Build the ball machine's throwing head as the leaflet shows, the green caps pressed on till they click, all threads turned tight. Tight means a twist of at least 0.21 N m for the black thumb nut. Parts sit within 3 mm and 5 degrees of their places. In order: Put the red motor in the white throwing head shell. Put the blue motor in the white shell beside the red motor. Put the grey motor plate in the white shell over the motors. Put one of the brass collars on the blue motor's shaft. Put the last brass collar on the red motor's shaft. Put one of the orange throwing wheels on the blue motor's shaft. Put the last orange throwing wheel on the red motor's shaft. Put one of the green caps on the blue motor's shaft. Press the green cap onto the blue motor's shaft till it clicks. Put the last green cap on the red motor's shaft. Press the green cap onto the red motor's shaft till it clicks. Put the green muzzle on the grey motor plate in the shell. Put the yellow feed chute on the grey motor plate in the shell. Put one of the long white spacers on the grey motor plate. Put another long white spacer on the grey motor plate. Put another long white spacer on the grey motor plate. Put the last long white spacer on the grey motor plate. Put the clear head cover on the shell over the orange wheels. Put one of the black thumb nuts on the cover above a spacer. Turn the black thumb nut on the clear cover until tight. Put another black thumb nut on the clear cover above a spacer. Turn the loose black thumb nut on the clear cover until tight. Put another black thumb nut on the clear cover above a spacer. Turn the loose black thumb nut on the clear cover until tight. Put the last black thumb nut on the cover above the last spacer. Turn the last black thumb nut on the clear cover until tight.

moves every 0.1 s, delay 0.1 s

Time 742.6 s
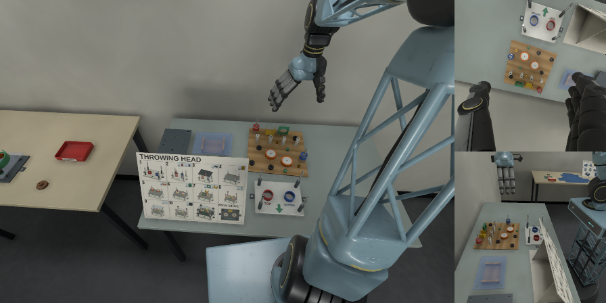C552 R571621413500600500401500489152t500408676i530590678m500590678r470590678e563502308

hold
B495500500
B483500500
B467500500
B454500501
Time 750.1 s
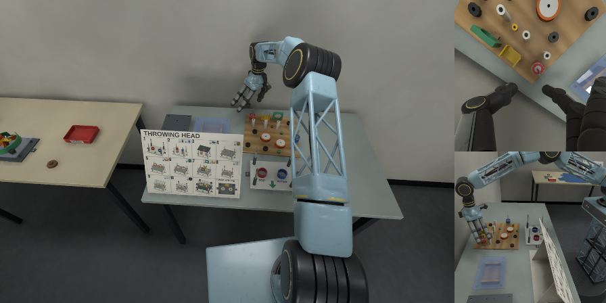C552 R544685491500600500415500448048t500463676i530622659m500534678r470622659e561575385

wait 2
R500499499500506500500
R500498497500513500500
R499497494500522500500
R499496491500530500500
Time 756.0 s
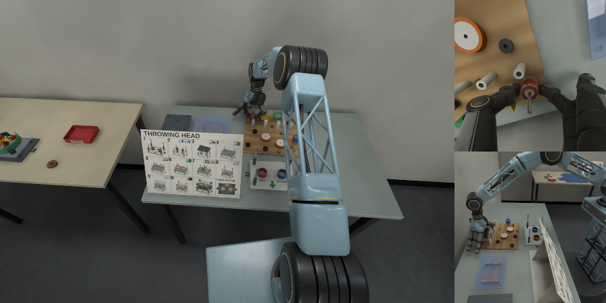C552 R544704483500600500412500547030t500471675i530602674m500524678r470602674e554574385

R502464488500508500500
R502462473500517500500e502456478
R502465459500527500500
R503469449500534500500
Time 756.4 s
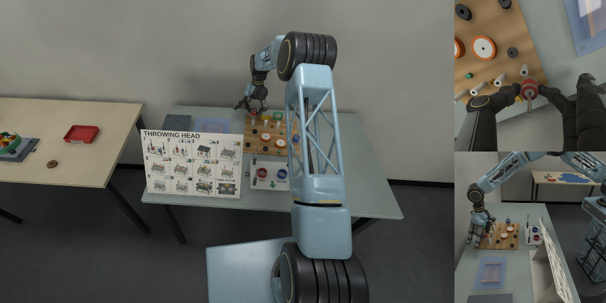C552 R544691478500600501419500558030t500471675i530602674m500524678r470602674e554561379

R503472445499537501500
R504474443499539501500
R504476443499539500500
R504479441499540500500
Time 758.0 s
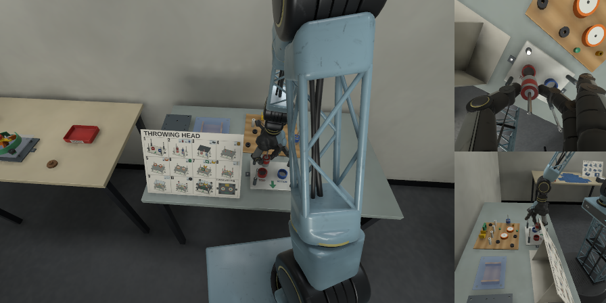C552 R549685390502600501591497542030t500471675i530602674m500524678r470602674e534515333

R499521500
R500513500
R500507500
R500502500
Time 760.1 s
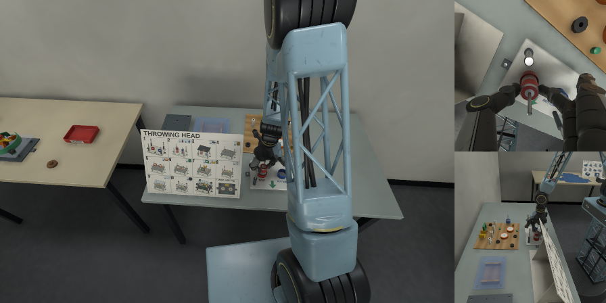C552 R549700391502600501591497542030t500471675i530602674m500524678r470602674e534524346

hold
hold
R500503500
R500507500
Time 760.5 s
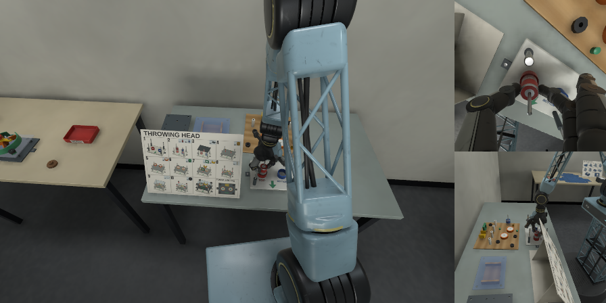C552 R549700391502600501591497542030t500471675i530602674m500524678r470602674e534524346

R500510500
R500510500
R500506499
hold
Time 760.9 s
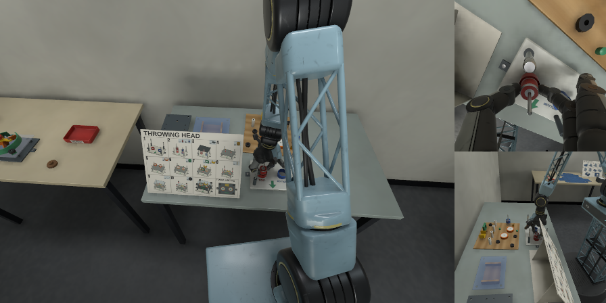C552 R549704391502600501591497542030t500471675i530602674m500524678r470602674e535527350

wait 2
R500501500t500506499i500503498m500491498r500503498
Rt500500501i500501500m500499500r500501500
Rt500499500m500501500
hold
Rt500499499m500501499
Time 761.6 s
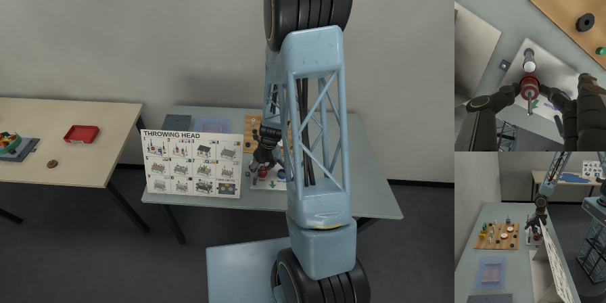C552 R549704391502600501591497542033t500469676i530602674m500526678r470602674e535527350

Rt500499500m500501500
Rt500494500i500505497m500506500r500505497
Rt500492500i500513491m500509500r500513491
Rt500493500i500511493m500507500r500511493
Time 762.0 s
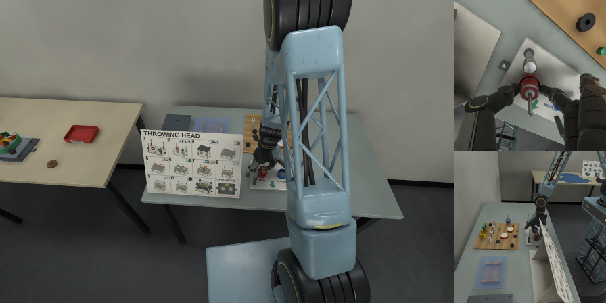C552 R549704391502600501591497542039t500467675i530605673m500529678r470605673e535527350

Rt500497500i500514489r500514489
Rt500501500
Rt500501500i500509492r500509492
Ri500507494r500507494
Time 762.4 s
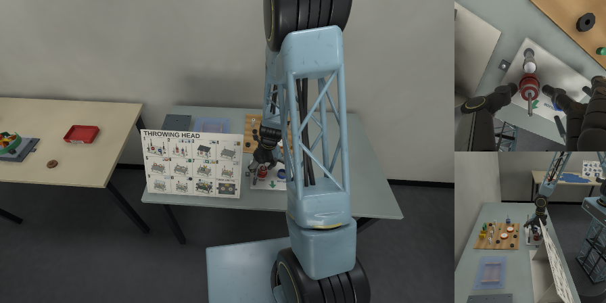C552 R549704391502600501591497542048t500463675i530619662m500534678r470619662e535527350

hold
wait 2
R500499500
R500498500
R500494500
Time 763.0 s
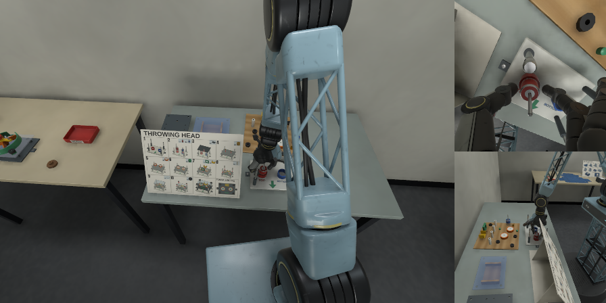C552 R549704391502600501591497542048t500463675i530624657m500534678r470624657e535527350

R500489500
R500479500
R500470500
R501459500
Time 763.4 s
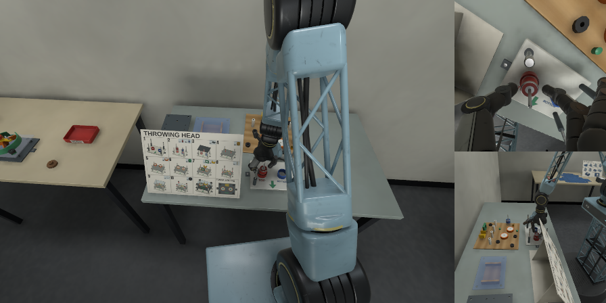C552 R549699391502600501591497541048t500463675i530624657m500534678r470624657e534524346

R503450502
R511453511
R523466524
R534483536499501500500
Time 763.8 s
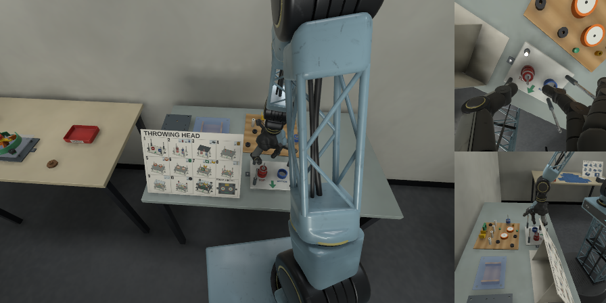C551 R552678394502600502591497541048t500463675i530624657m500534678r470624657e535513331

R539495541499501501500
R540502542
R541505542500501500500
R541506542500501500500
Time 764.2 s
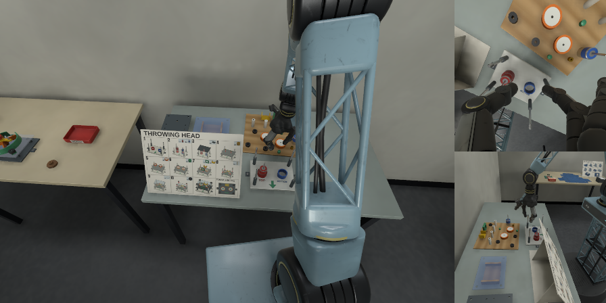C552 R566676408501600500591499541048t500463675i530624657m500534678r470624657e541517339

R540506542
R540506541501501501500
R540506541501502501500
R537507538
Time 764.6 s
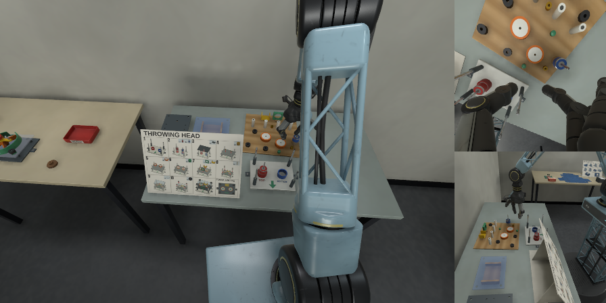C552 R583679425500600499592500540048t500463675i530624657m500534678r470624657e549527352

R531507532
R522507523
R515508515
R507509508
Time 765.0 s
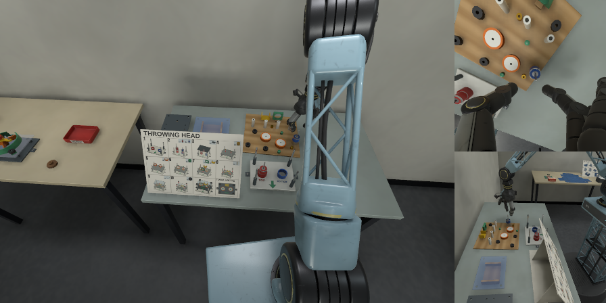C552 R597682440500600499592500538048t500463675i530624657m500534678r470624657e557538363

R503507503
R500504500500501500500
R500501500
hold
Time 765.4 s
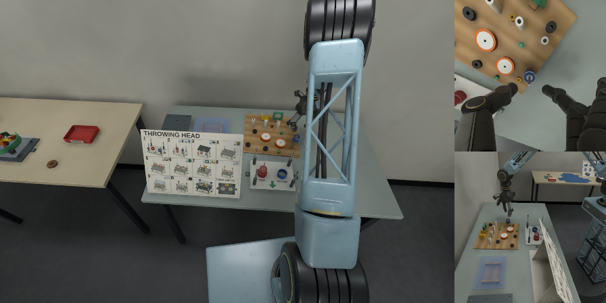C552 R599685441500600500592500538048t500463675i530624657m500534678r470624657e558539364

hold
hold
hold
R499502498
R499504497
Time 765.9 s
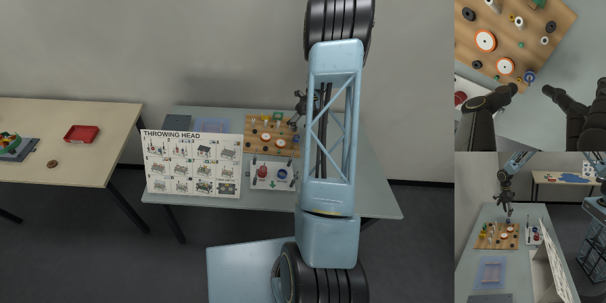C552 R599685441500600500593500538048t500463675i530624657m500534678r470624657e558540364

R499511498
R500517500
R500523500
R500525500
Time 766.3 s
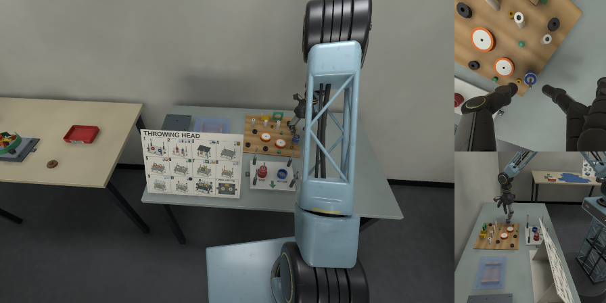C552 R598690440500600500593500538048t500463675i530624657m500534678r470624657e558541365

R500525500
R500524500
R500520500
R500516500
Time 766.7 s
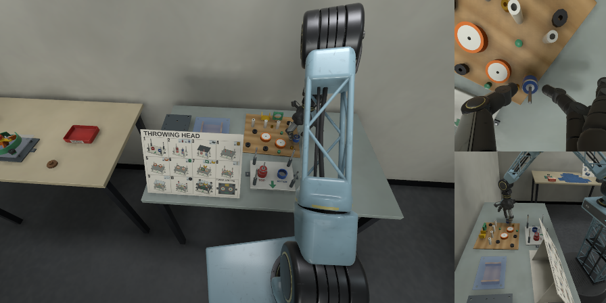C552 R598701440500600499593500538048t500463675i530624657m500534678r470624657e559547370

R500510499
R500505500
hold
hold
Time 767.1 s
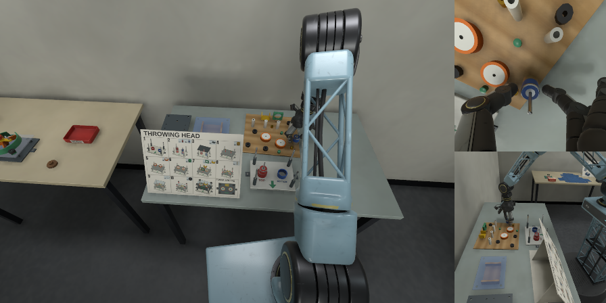C552 R598704441500600500593500538048t500463675i530624657m500534678r470624657e560550372

hold
R500500499t500503500m500497500
Rt500504500m500495500
Rt500504500
Rt500504500m500496500
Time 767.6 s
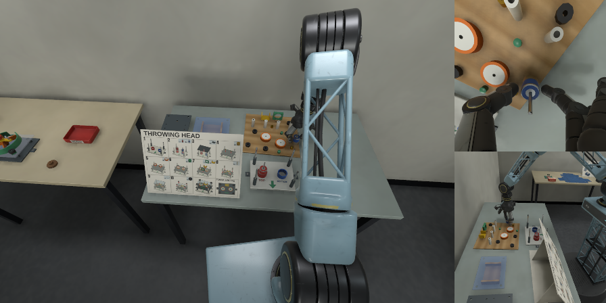C552 R598704440500600500593500538043t500465675i530624657m500531678r470624657e560550372

Rt500504500m500496500
Rt500504500m500496500
Rt500504500m500496500
Rt500504500m500501500
Rt500500501m500499500
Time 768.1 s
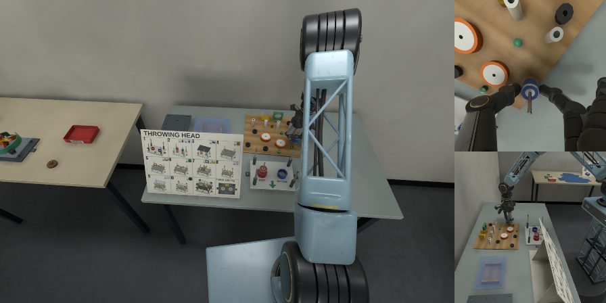C552 R598704440500600500593500538034t500471676i530624657m500528678r470624657e560550372

Rt500504499i500498502m500492498r500497502
Rt500507498i500493506m500484496r500493506
Rt500510497m500481494r500493506
Ri500492506m500484494r500492506
Rt500512496i500492506m500483494r500492506
Ri500492506r500492506
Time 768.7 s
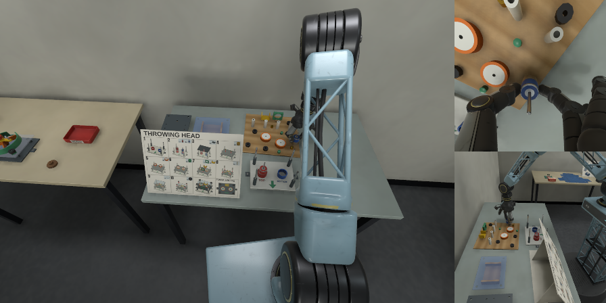C552 R598704440500600500593500538031t500471676i530618663m500525678r470617663e560550372

Ri500492505r500492505
Ri500492505r500492505
Ri500492505r500492505
Ri500492505r500492505
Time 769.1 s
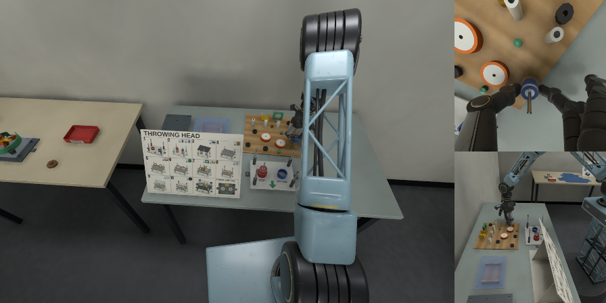C552 R598704440500600500593500538030t500471675i530607670m500525678r470607670e560550372

Ri500492505r500492504
R500496500
R500489500
R498480496501501500500i500499500r500496502
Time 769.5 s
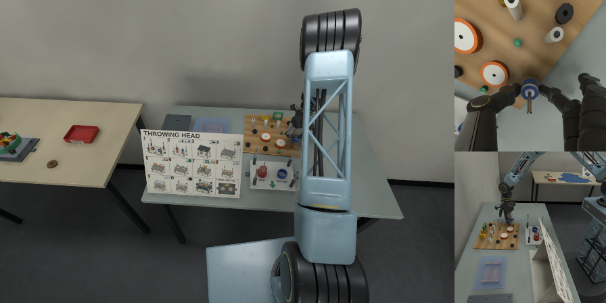C552 R598704440500600500593500538030t500471675i530599675m500525678r470598675e560549371

R494472488501503500500
R489465478500505499500
R485459471499506499500i500498501
R482457465499508499500
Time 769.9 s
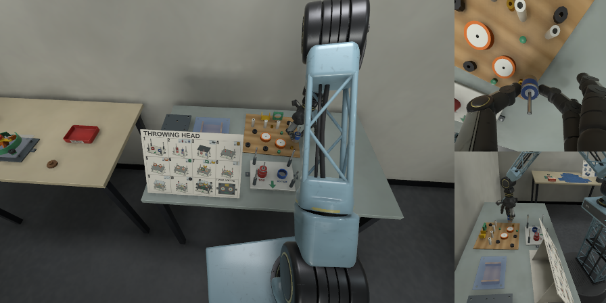C552 R596694436500600501594500534030t500471675i530598675m500525678r470595676e557541365

R481458462500509500500
R480461460499509500500
R479466457499509500500
R477474454499511499500
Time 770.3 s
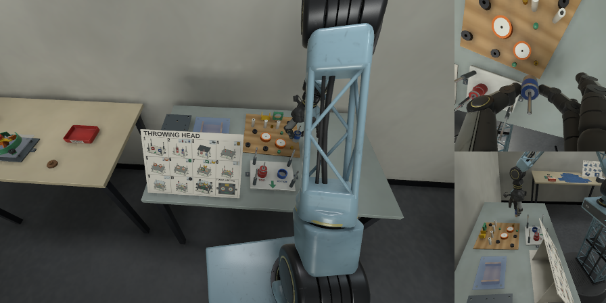C552 R588676420501600501598499522030t500471675i530596676m500525678r470594677e549524349

R475483450499512499500
R474495449498512499500
R475508450498511499500
R480525461499509500500
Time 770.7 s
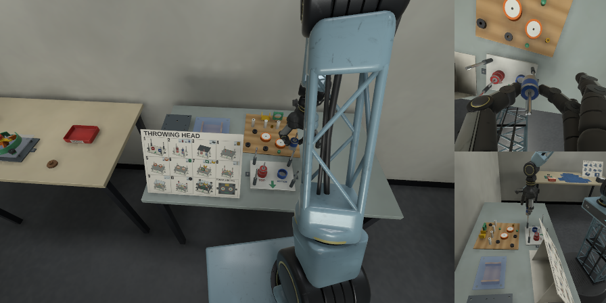C552 R578669400502600501600498506030t500471675i530596676m500525678r470594677e542513332

R488542477499505500500
R496549491499502500500
R499545498
R500533499
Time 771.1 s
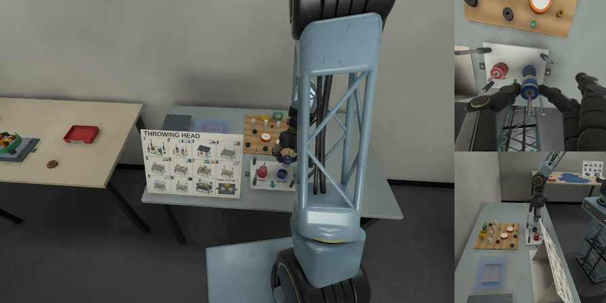C552 R572684389503600499600497497030t500471675i530596676m500525678r470594677e540516337

R500523499
R500515500
R500509500
R500504500
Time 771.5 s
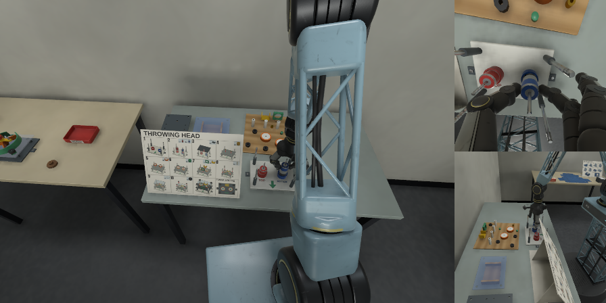C552 R572696389503600499600497497030t500471675i530596676m500525678r470594677e542523346

hold
hold
hold
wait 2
R501499499500500501500
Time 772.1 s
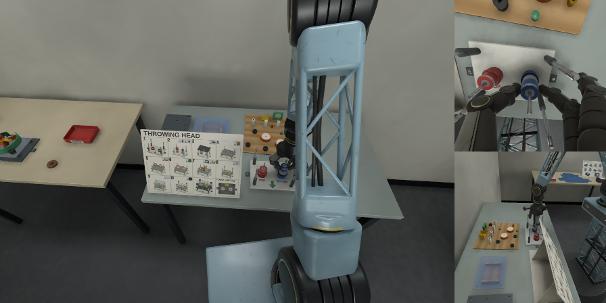C552 R572697389503600499600497497030t500471675i530596676m500525678r470594677e543523347

R501499498501500502500
R501501498501500502500
R501503499
R500504500
